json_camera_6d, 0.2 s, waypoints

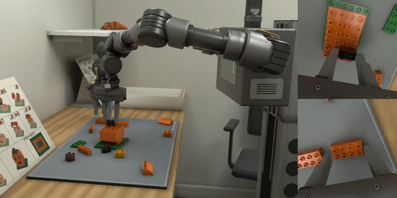R -209 65 1661, -2 98 20, -91 -10 40, 61. L -147 74 1403, -2 98 20, -97 -7 25, 34. Base. Camera 1242, 2 -98 -20
{"right": {"position": [-0.209, 0.065, 1.661], "rotation": [-0.417, 0.176, -0.892, -0.909, -0.104, 0.404], "gripper": 0.061}, "left": {"position": [-0.147, 0.074, 1.403], "rotation": [-0.255, 0.189, -0.948, -0.967, -0.072, 0.246], "gripper": 0.034}, "base": [0.000, 0.000, 0.000]}

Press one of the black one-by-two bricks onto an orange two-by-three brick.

{"right": {"position": [-0.209, 0.065, 1.661], "rotation": [-0.417, 0.176, -0.892, -0.909, -0.104, 0.405], "gripper": 0.061}, "left": {"position": [-0.147, 0.071, 1.402], "rotation": [-0.255, 0.189, -0.948, -0.967, -0.072, 0.246], "gripper": 0.034}, "base": [0.000, 0.000, 0.000]}
